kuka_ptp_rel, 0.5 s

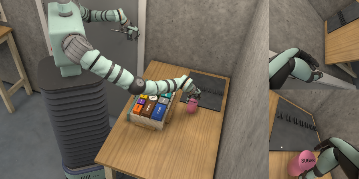R joints 48 33 -41 46 65 -47 17, 634 -285 81, 0 0 -100, 99 16 0, 49, tips 13 -3 105, 13 82 105, 5 36 62. L joints 21 52 -26 130 64 -106 84, 408 237 219, 0 0 -100, -100 0 0, 13, tips 13 -26 105, 18 -52 106, 3 -52 105. Torso joints 376. Base. Camera 24 -1218 1136, 19 71 -68, 97 -25 1

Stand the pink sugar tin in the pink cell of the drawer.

R: PTP_REL {A1 0.42, A2 -2.16, A3 0.02, A4 -5.10, A5 0.72, A6 3.27, A7 -4.34}
R: GRIP(38.0)
R: SET_thumb({thumb_x 0.1, thumb_y 5.5, thumb_z 0.1})
R: SET_index({index_x 0.1, index_y -6.6, index_z 0.1})
R: SET_middle({middle_x -0.2, middle_y 0.0, middle_z 1.1})
L: GRIP(13.6)
